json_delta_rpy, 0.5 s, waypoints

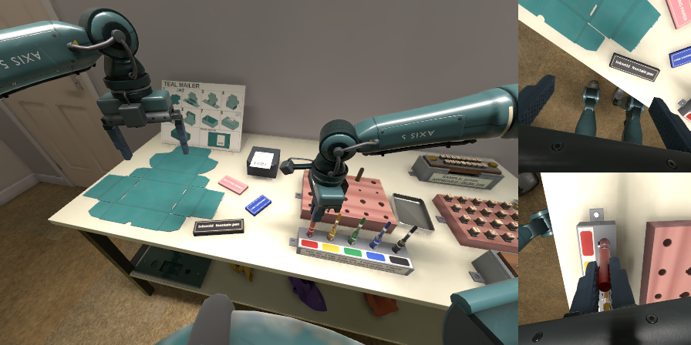R 384 -212 129, 0 0 -100, 98 -21 0, 13. L 506 139 281, 0 0 -100, 0 -100 0, 110. Base. Camera 113 -16 514, 76 -14 -64, -19 -98 0

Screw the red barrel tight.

{"right": {"position": {"x": 0.2, "y": -1.0, "z": -1.0}, "rotation": {"roll": -0.4, "pitch": 0.0, "yaw": 0.3}, "grip": 0.26}, "left": {"position": {"x": 0.2, "y": -0.3, "z": 0.1}}, "base": {"forward": 0.1, "left": -0.2, "turn_left": 0.0}}
